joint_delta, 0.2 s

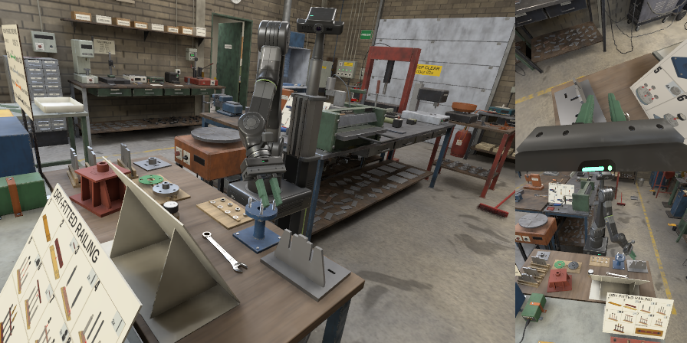R joints -37 22 116 -94 -26 -112, 396 384 201, 20 70 -69, 96 -28 0, 26. Torso joints 465. Base. Camera 911 882 548, -63 -69 -35, -76 65 9

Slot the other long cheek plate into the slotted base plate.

R543464529528545523500 B500500500
